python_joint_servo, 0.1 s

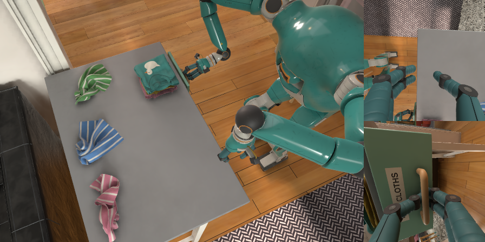R joints 84 79 -124 124 -48 -85 -39, 464 -336 593, 95 0 -31, -31 0 -95, 0, tips 0 -4 142, 12 1 144, -12 1 144. L joints 139 76 -88 94 -70 95 48, 549 237 890, -1 1 -100, 100 0 -1, 35, tips 0 27 145, 12 -25 146, -12 -25 147. Torso joints 275. Base. Camera 863 489 1740, -22 -45 -87, -91 41 2
right.servo_j([1.467, 1.373, -2.159, 2.158, -0.830, -1.490, -0.688])
right.gripper.move(0.000)
right.move_thumb(0.000, -0.004, 0.142)
right.move_index(0.012, 0.001, 0.144)
right.move_middle(-0.012, 0.001, 0.144)
left.servo_j([2.424, 1.325, -1.534, 1.646, -1.230, 1.657, 0.841])
left.gripper.move(0.035)
left.move_thumb(0.000, 0.027, 0.145)
left.move_index(0.012, -0.025, 0.146)
left.move_middle(-0.012, -0.025, 0.147)
torso.move(0.275)
base.move(0.000, 0.000, 0.000)

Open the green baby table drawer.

right.servo_j([1.378, 1.389, -2.128, 2.200, -0.892, -1.532, -0.718])
right.move_thumb(0.000, 0.013, 0.132)
right.move_index(0.012, -0.012, 0.137)
right.move_middle(-0.012, -0.012, 0.137)
left.servo_j([2.424, 1.325, -1.534, 1.647, -1.230, 1.657, 0.841])
left.gripper.move(0.034)
left.move_thumb(0.000, 0.026, 0.145)
